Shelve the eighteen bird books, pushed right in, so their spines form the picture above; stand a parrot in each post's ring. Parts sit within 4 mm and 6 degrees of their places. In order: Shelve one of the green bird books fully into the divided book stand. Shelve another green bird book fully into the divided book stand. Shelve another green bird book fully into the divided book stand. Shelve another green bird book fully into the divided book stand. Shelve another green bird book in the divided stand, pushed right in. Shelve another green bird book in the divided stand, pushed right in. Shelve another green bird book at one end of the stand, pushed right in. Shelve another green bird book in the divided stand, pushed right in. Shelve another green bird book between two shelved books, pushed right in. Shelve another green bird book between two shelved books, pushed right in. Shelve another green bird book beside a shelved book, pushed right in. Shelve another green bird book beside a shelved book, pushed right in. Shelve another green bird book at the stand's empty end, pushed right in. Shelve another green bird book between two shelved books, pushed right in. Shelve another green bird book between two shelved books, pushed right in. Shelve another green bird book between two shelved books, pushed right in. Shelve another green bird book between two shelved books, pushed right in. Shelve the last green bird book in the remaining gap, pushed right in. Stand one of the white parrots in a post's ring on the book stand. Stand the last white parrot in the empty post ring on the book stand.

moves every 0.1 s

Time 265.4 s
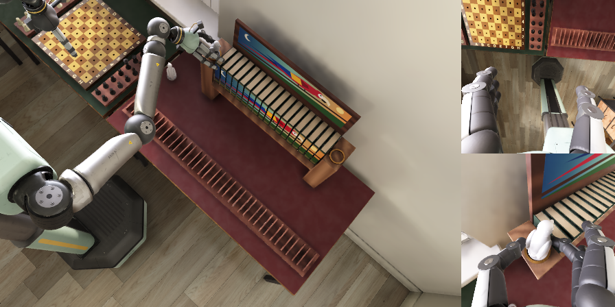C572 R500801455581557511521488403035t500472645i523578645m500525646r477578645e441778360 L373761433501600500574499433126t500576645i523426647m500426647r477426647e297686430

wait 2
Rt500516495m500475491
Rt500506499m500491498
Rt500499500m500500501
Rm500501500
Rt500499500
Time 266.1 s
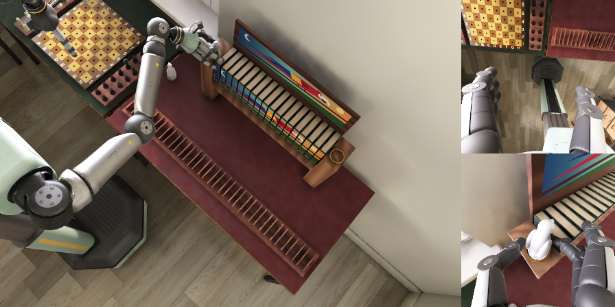C572 R500801455581557511521488403039t500470645i523578645m500527647r477578645e441778360 L373761433501600500574499433126t500576645i523426647m500426647r477426647e297686430

Rt500499500m500500499
Rt500497500m500502500
Rt500493500i500508496m500507500r500508496
Rt500490500i500514492m500510500r500514492
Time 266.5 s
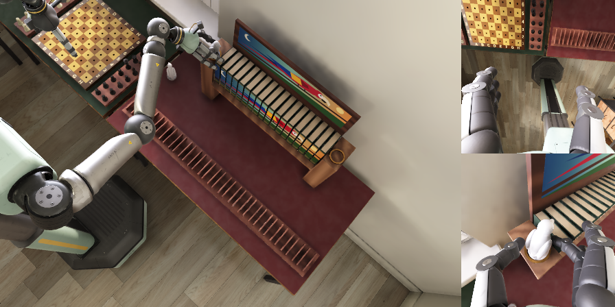C572 R500802455581557511521488403044t500468645i523579645m500529647r477579645e441778360 L373761433501600500574499433126t500576645i523426647m500426647r477426647e297686430

Rt500494500i500517489m500507500r500514492
Rt500498500i500513491m500503500r500513491
Ri500511492r500511492
R498497498i500508494r500509493
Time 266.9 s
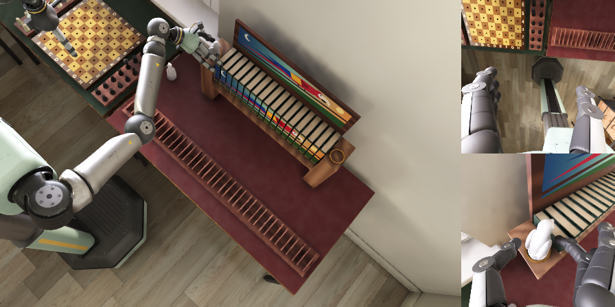C572 R500802455581557511521488403056t500462645i523597634m500536647r477596634e441778360 L373761433501600500574499433126t500576645i523426647m500426647r477426647e297686430

R491492496r500506495
R483487495i500503498
R476487494r500502498
R472489492
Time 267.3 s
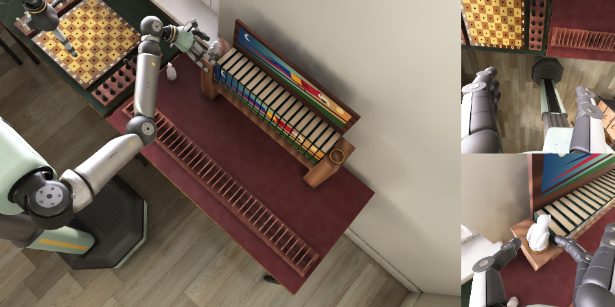C572 R495798454581557511521489403055t500462645i523602629m500536647r477601630e442779358 L373761433501600500574499433126t500576645i523426647m500426647r477426647e297686430

R468493490
R467495489
R469496490
R475497492
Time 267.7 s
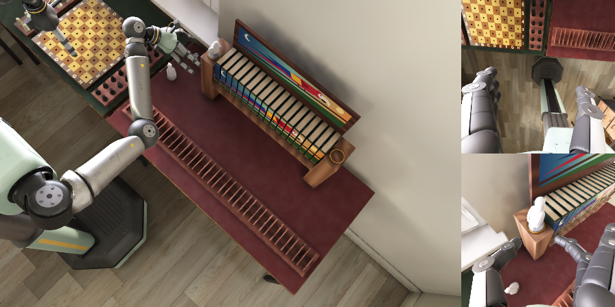C572 R479795450581557511521489403055t500462645i523603629m500536647r477602629e444780356 L373761433501600500574499433126t500576645i523426647m500426647r477426647e297686430

R486498494
R496499497
hold
hold
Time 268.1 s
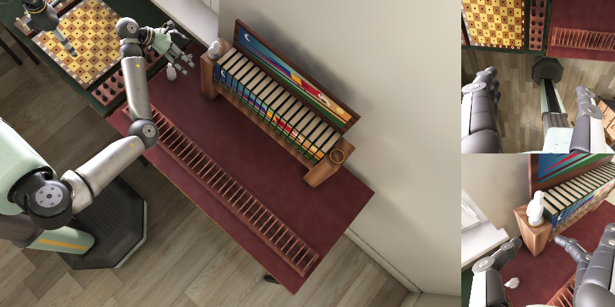C572 R476795449581557511521488403055t500462645i523603629m500536647r477602629e444780356 L373761433501600500574499433126t500576645i523426647m500426647r477426647e297686430

hold
hold
R492513499501495501500t500499500m500501500
R484528500502489501500
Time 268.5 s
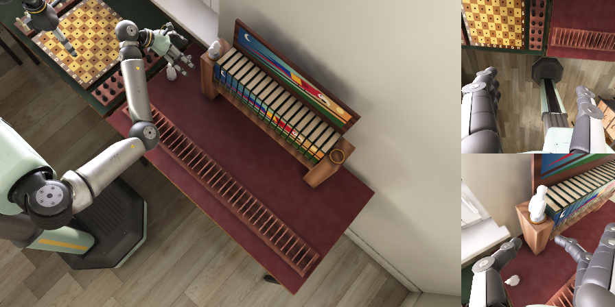C572 R473800450580558515526489404056t500462645i523603629m500536647r477602629e444782355 L373761433501600500574499433126t500576645i523426647m500426647r477426647e297686430

R479539499503485500500
R477543500504484501500
R475546500504483502500
R475545501504482501500e501530473
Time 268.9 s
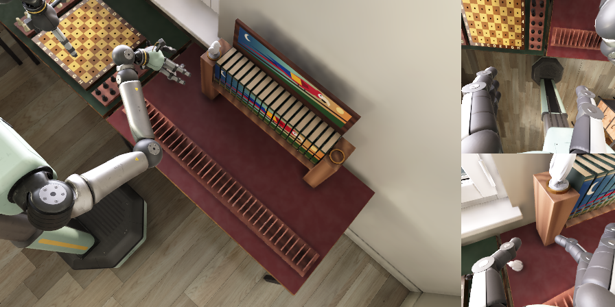C572 R463819451572558538549495413057t500462645i523602629m500536647r477602629e445796345 L373761433501600500574499433126t500576645i523426647m500426647r477426647e297686430

R476546501503482501500e499529473
R476546501503483502500e494529475
R476545501503483502500e491528476
R476545501503482502500e491525476
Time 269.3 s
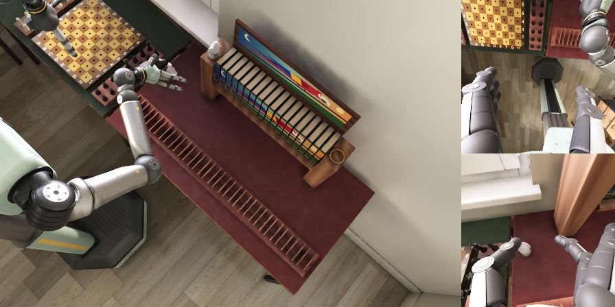C572 R452839452558557557570500429057t500462645i523602629m500536647r477602629e444808334 L373761433501600500574499433126t500576645i523426647m500426647r477426647e297686430

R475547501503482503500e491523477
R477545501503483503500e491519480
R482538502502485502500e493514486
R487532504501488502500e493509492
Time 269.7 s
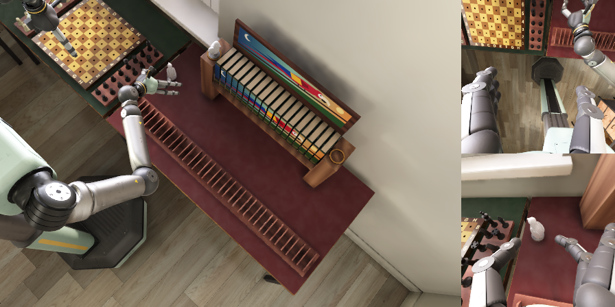C572 R442858454541557571585504448057t500462645i523602629m500536647r477602629e440816326 L373761433501600500574499433126t500576645i523426647m500426647r477426647e297686430

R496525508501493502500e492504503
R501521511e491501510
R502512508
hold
